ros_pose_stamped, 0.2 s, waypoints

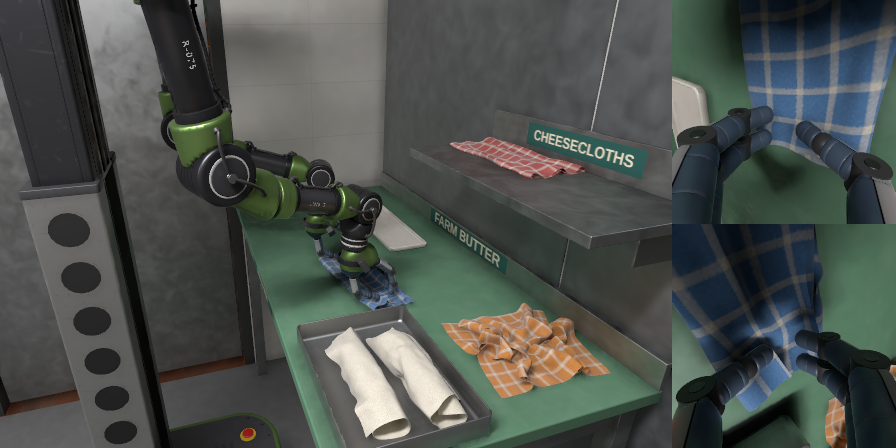R 483 -86 825, 53 0 -85, 85 0 53, 19, tips 0 -18 145, 12 18 147, -12 18 147. L 462 144 826, 53 0 -85, -85 0 -53, 20, tips 0 19 145, 12 -18 146, -12 -18 147. Base. Camera 95 -946 1393, 28 88 -39, 95 -31 -1
right_pose: {position: {x: 0.4829, y: -0.0856, z: 0.8255}, orientation: {x: 0.681, y: 0.680, z: 0.193, w: 0.194}}
right_gripper: {position: 0.0189}
right_thumb: {thumb_x: 0.0000, thumb_y: -0.0182, thumb_z: 0.1454}
right_index: {index_x: 0.0115, index_y: 0.0181, index_z: 0.1469}
right_middle: {middle_x: -0.0115, middle_y: 0.0177, middle_z: 0.1468}
left_pose: {position: {x: 0.4619, y: 0.1442, z: 0.8265}, orientation: {x: -0.679, y: 0.680, z: -0.195, w: 0.193}}
left_gripper: {position: 0.0195}
left_thumb: {thumb_x: 0.0000, thumb_y: 0.0191, thumb_z: 0.1454}
left_index: {index_x: 0.0115, index_y: -0.0176, index_z: 0.1465}
left_middle: {middle_x: -0.0115, middle_y: -0.0175, middle_z: 0.1467}
base: {forward: 0.0000, left: 0.0000, turn_left: 0.000}

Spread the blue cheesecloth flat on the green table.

right_pose: {position: {x: 0.4495, y: -0.0863, z: 0.8238}, orientation: {x: 0.681, y: 0.681, z: 0.187, w: 0.191}}
right_gripper: {position: 0.0225}
right_thumb: {thumb_x: 0.0000, thumb_y: -0.0219, thumb_z: 0.1463}
right_index: {index_x: 0.0115, index_y: 0.0182, index_z: 0.1473}
right_middle: {middle_x: -0.0115, middle_y: 0.0180, middle_z: 0.1473}
left_pose: {position: {x: 0.4334, y: 0.1440, z: 0.8239}, orientation: {x: -0.681, y: 0.682, z: -0.190, w: 0.189}}
left_gripper: {position: 0.0263}
left_thumb: {thumb_x: 0.0000, thumb_y: 0.0256, thumb_z: 0.1473}
left_index: {index_x: 0.0115, index_y: -0.0177, index_z: 0.1463}
left_middle: {middle_x: -0.0115, middle_y: -0.0181, middle_z: 0.1472}
base: {forward: 0.0000, left: -0.0001, turn_left: 0.000}
